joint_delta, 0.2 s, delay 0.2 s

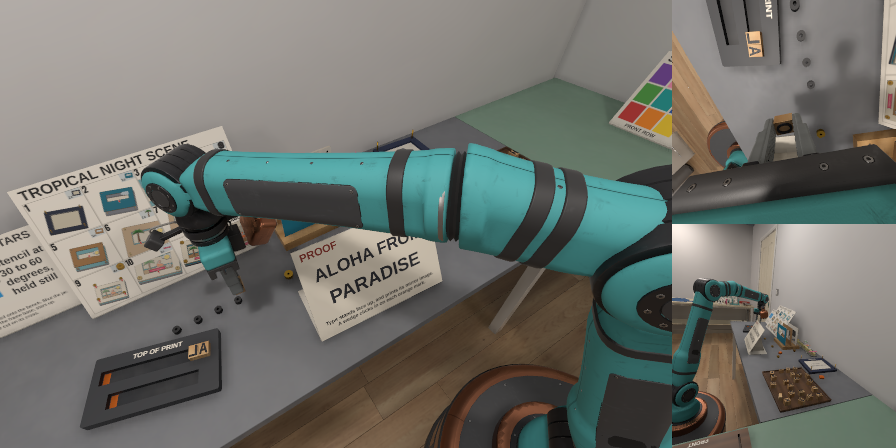R joints -33 14 85 5 86 133, 651 411 130, -14 2 -99, 97 -18 -14, 24. Base. Camera 253 432 632, 57 -37 -73, -59 -80 -6

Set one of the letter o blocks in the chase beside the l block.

R431576444533468654476 B500500500
